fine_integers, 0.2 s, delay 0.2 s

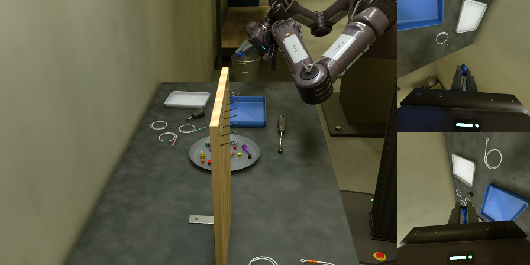R 532 -17 200, 64 47 -61, -63 -14 -76, 15. L 499 16 219, 74 -45 -50, 65 29 70, 9. Base. Camera 210 1583 737, 27 -84 -48, -96 -28 -5
53181,-1714,19973,-18619,12674,-3631,1461,49912,1580,21926,14267,15477,2454,893,0,0,0

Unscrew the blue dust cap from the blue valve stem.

53254,-1758,19885,-18608,12724,-3658,42,49843,1571,22075,6342,20105,-2815,0,-10,19,2
